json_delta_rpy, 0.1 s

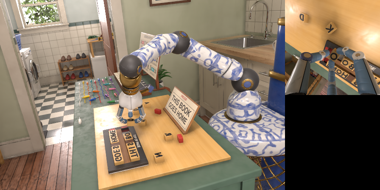R 563 39 80, 5 -39 -92, 15 91 -38, 26, tips 0 -18 145, 21 9 146, -20 8 146. Base. Camera 645 862 480, -16 -92 -35, -97 21 -11

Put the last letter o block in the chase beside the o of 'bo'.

{"arm": {"position": {"x": 6.6, "y": 2.2, "z": -5.8}, "rotation": {"roll": 0.2, "pitch": -0.4, "yaw": 1.9}, "grip": 0.08}}
